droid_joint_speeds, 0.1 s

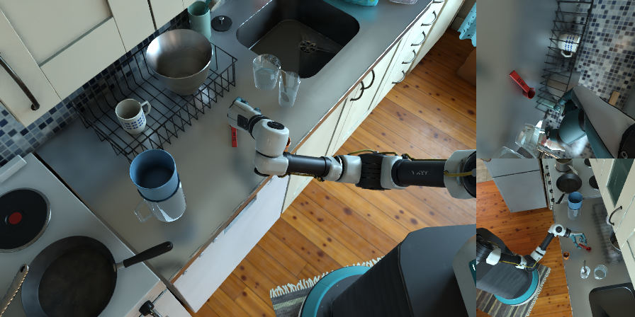R joints 21 28 89 -28 -79 -12, 467 -567 1022, -28 -81 -52, 96 -28 -8, 23, tips 15 20 124, 15 72 125, 6 44 74, -10 40 66, -22 39 60. Torso joints 398. Camera 527 117 1972, -2 -48 -88, -100 6 -1

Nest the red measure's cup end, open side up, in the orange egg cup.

[-0.13, -0.02, 0.09, 0.54, 0.39, -0.06, 0.80, 0.000, 0.028, 0.010, 0.000, 0.044, 0.010, 0.000, 0.000, 0.020, 0.000, 0.000, 0.020, 0.000, 0.000, 0.010, 0.000]
